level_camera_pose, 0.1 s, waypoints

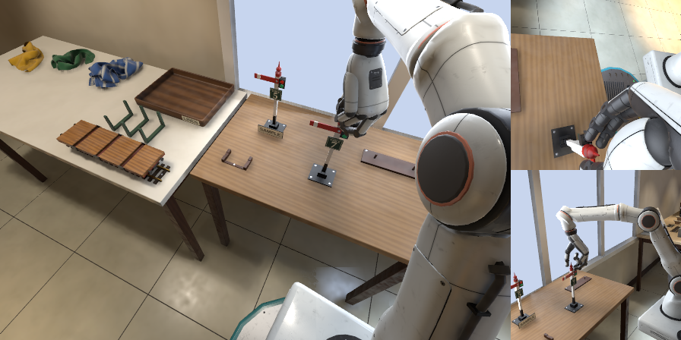R 254 451 530, -16 90 39, 34 43 -84, 28, tips 21 42 176, 34 90 177, 9 92 178, -14 61 85, -31 57 78. Base. Camera 738, 0 80 60, 100 0 0
R563613382484590539534543416028t500500500i500500500m500500500r500500500l500500500 B500500500

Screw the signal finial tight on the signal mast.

R563613382468591527569542441028i500501500r500496506l501499506 B500501500
